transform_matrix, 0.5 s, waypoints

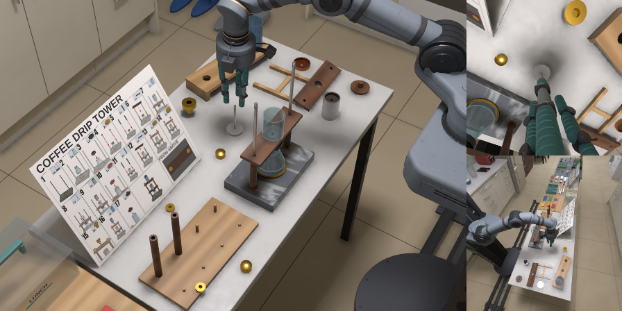R 655 91 130, 0 0 -100, 97 -26 0, 34. Base. Camera -74 1192 1369, 37 -55 -74, -83 -56 0
matrix: 0.258 0.966 -0.001 0.655 0.966 -0.258 0.003 0.091 0.003 -0.001 -1.000 0.130; gripper: 0.034
base: 0.000 0.000 0.000

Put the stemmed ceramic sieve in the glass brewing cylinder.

matrix: 0.258 0.966 0.001 0.655 0.966 -0.258 0.004 0.091 0.004 0.000 -1.000 0.083
